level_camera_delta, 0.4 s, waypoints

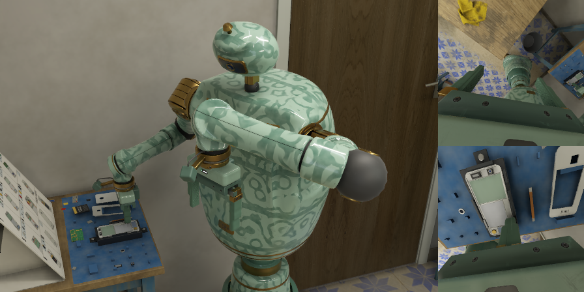R -309 1032 1501, 0 100 0, -32 0 95, 0. L -15 638 952, 0 100 0, -69 0 72, 110. Base. Camera 1074, 0 45 89, 100 1 0

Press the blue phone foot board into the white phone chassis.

R456487523505494504500 L500500500 B500500500
